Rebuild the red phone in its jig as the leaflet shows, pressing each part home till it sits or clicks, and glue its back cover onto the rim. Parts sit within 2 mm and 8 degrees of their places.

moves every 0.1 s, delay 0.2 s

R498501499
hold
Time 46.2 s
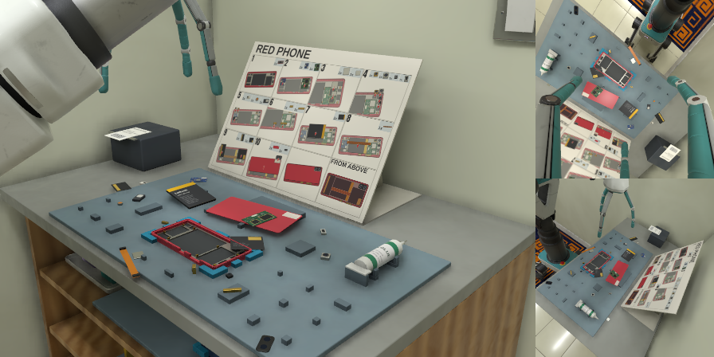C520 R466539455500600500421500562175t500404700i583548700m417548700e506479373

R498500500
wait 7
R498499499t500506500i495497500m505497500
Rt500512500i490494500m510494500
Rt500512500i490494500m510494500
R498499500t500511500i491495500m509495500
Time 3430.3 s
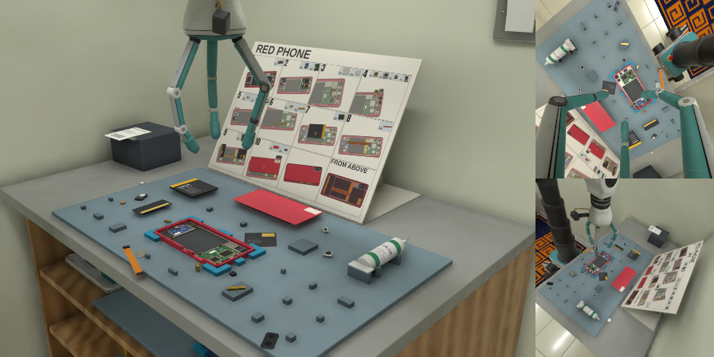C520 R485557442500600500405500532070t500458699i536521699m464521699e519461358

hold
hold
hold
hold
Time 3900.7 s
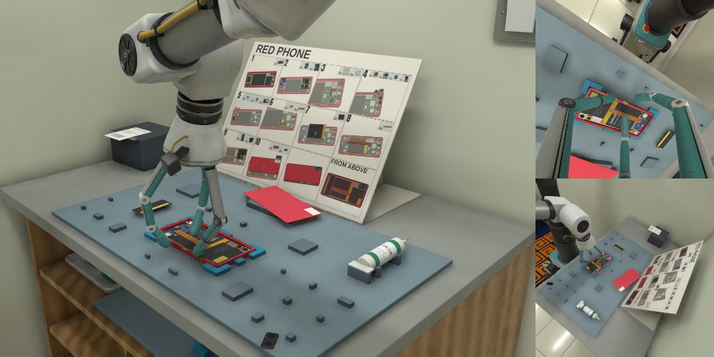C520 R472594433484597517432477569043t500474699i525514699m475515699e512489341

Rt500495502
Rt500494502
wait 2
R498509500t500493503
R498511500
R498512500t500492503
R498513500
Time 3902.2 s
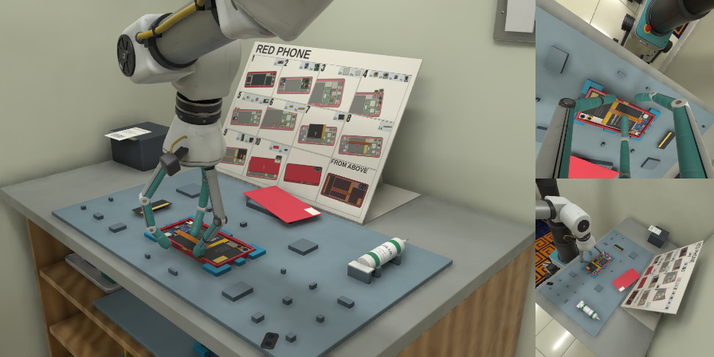C520 R472594433485598516432478570043t500474699i525514699m475515699e512490342

hold
R498512500t500487504
R498510500
R498508500
R498506500
R498504499t500488503
R499502499
hold
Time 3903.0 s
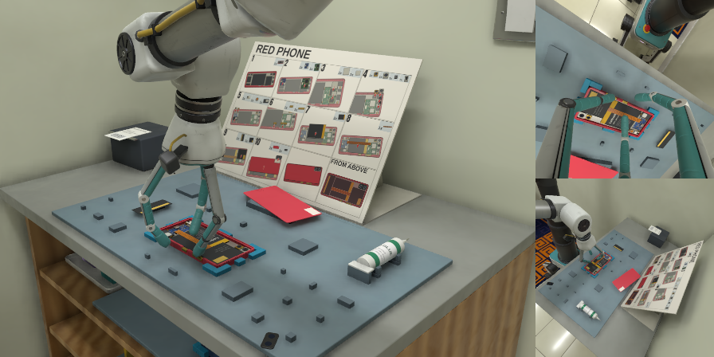C520 R472594434484597516432478569045t500471700i525514699m475515699e512490342

hold
R499503498
Rt500492501
hold
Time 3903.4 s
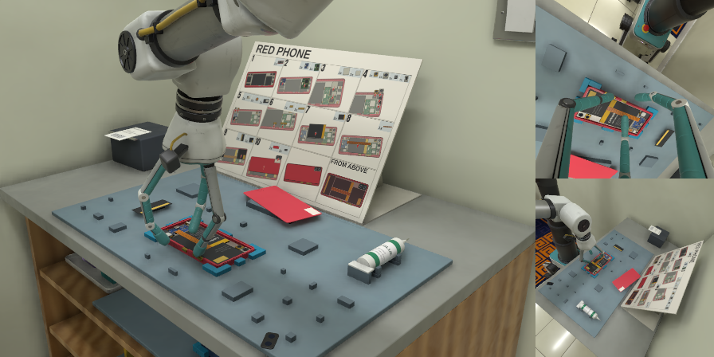C520 R472593434483597517432476569046t500470701i525514699m475515699e512489341

Rt500493500
Rt500494500
R500503498t500495500
hold
Rt500496500
R499504499t500497500
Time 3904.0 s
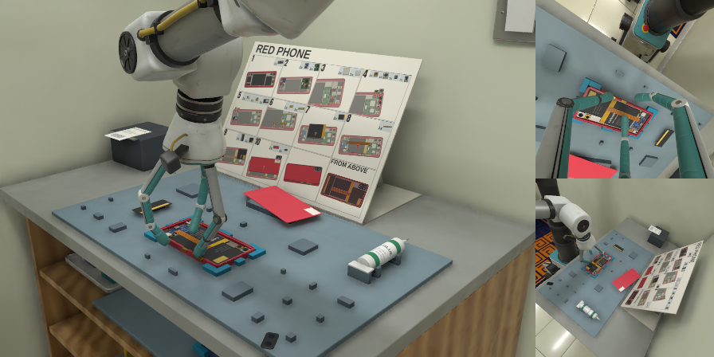C520 R472593434483597517432476569047t500468700i525514699m475515699e512489341

R499505499
Rt500498501
Rt500498501
Rt500499501
hold
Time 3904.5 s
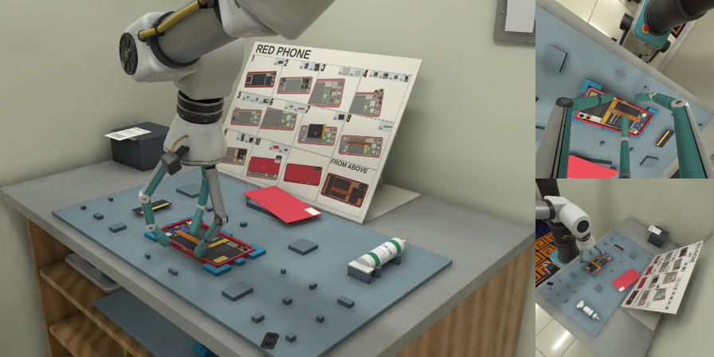C520 R472594433484597517432476569046t500470699i525514699m475515699e512489341

hold
R498496500
R497490501500501500500t500501501i498499500m502499500
R493487508498508501500t500503499i496498499m504498499
R488488516496517501500t500506499i494497499m506497499
R483493525493526501500t500502500i500500501m501500501
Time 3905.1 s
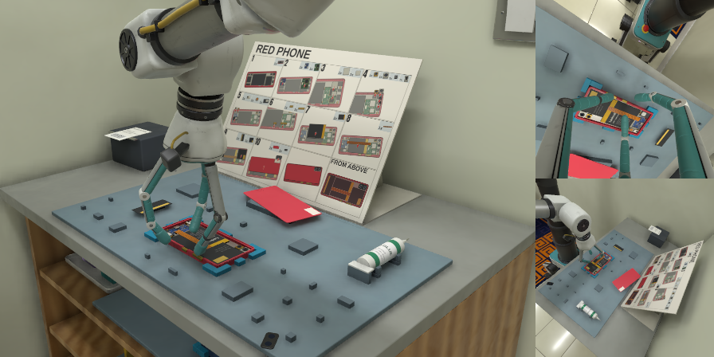C520 R472592434484597517432477570044t500470700i524514699m476514699e513489340

R481497530492531501500t500503500i497498500m503498500
R479500533491534501500t500499501i502501501m498501501
R478500533492536501500t500499500i502501500
R477501533492536500500e489520546
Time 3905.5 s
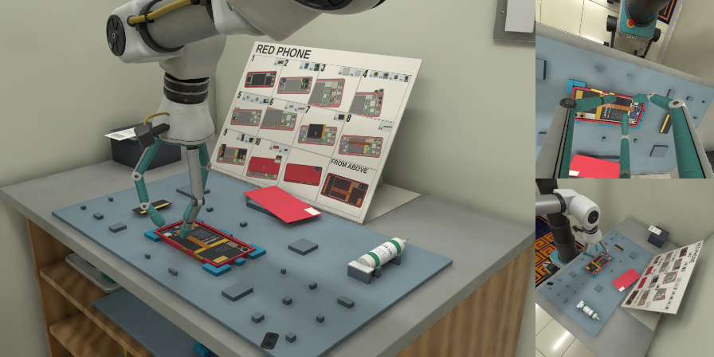C520 R467590441486598514455482588035t500475699i520512699m480512699e512493348

R478500533493536499500
R479500534493536499500
R479500534493536499500
R478501533494537498500
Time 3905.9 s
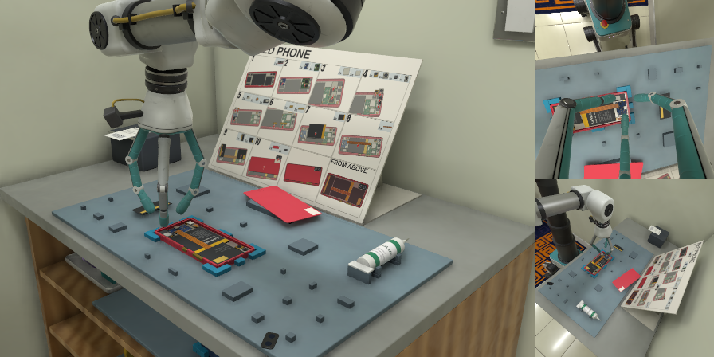C520 R461590452491599509495490599040t500473699i523513700m478513700e508500363

R478501533494536498500
R478501532495536497500
R479500531495534497500e476513540
R482500527496530497500e478510535
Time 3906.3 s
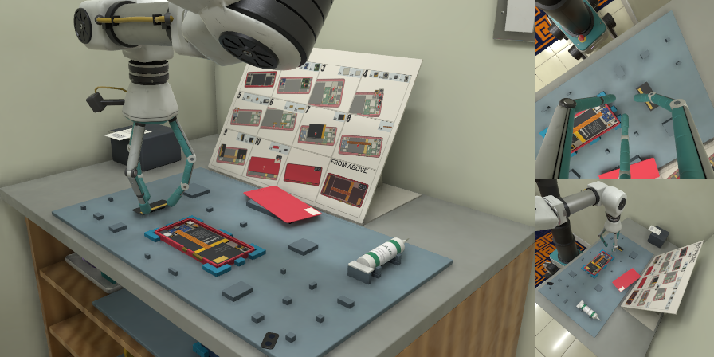C520 R454590463495600504536498593040t500473699i523513700m478513700e501507377

R485500523497525497500e481507529
R489500516498518498500e486505520
R492501511499513498500
R495501505
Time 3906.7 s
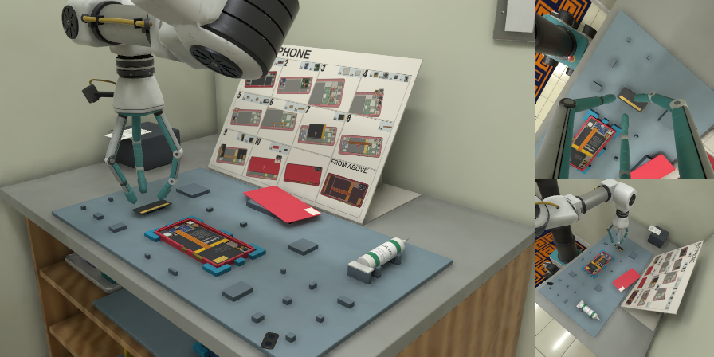C520 R449590472499600500565500576040t500473699i523513700m478513700e493511390

hold
hold
hold
hold
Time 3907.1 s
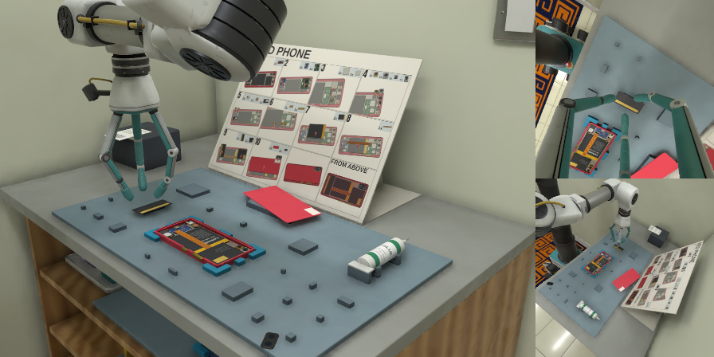C520 R448590474500600500571500570040t500473699i523513700m478513700e490512393

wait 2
R500506499500499500500
R501511498500498500500
R501515497
R500514498
R499513499
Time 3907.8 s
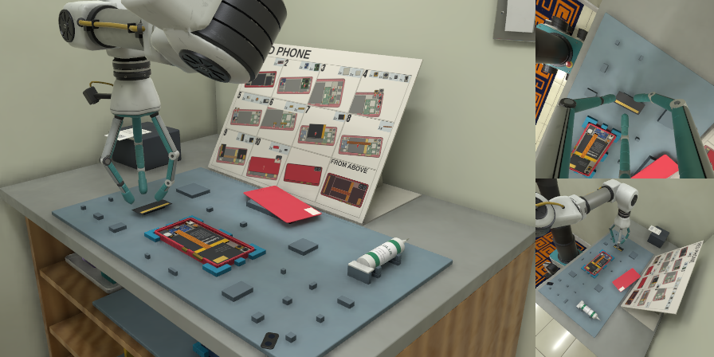C520 R448592473500600500570500571040t500473699i523513700m478513700e490513393

R499510500
R499507500
hold
hold
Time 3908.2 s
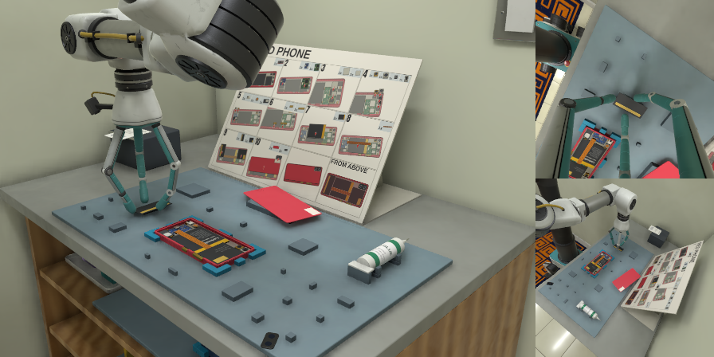C520 R448596473500600500570500572040t500473699i523513700m478513700e490514392

hold
Rt500505500i496498500m505497500
hold
Rt500505500i496498500
Rt500503499i496498499m504497499
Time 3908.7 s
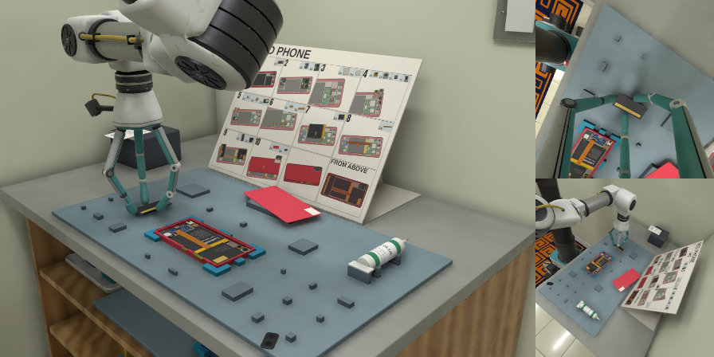C520 R448596473500600500570500572034t500476699i521512699m480512700e489515392

Rt500503499i495497499m505497498
Rt500503499m505497498
hold
hold
hold
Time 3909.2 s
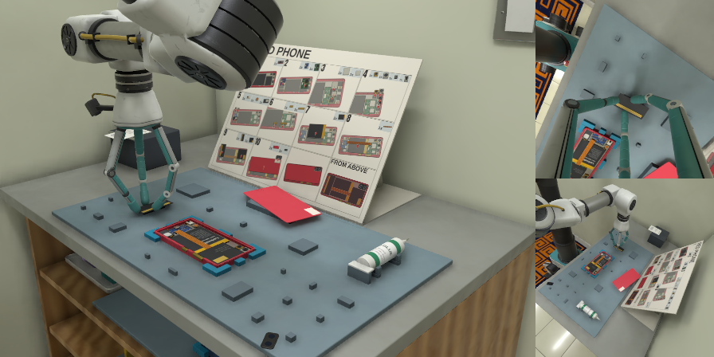C520 R449596473500600500570500572024t500482698i517509699m484508699e489515392

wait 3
R498500499
R498498499
R498495499
R499493500i497499499
R499491500
R499491500
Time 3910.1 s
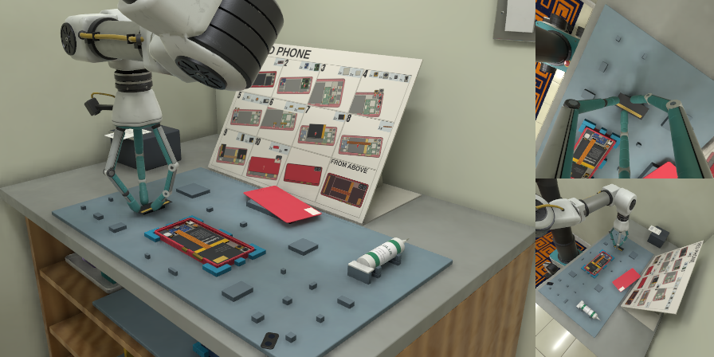C520 R448596473500600500570500572024t500482698i517509699m485508698e490514392

R499492500
R499493500
hold
hold
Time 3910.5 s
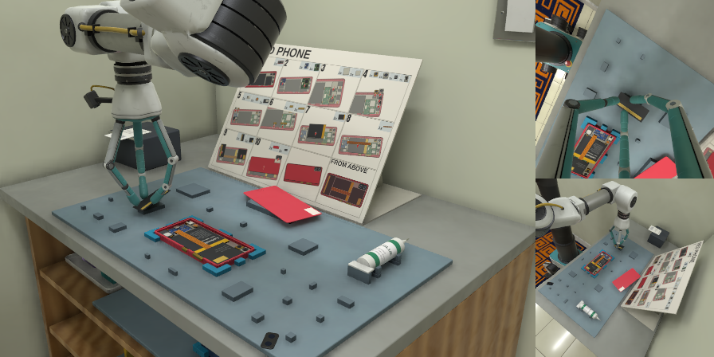C520 R448592473500600500570500572023t500482698i516509699m485508698e490513392

hold
hold
R498503499
R498506499
R498509499500499500500
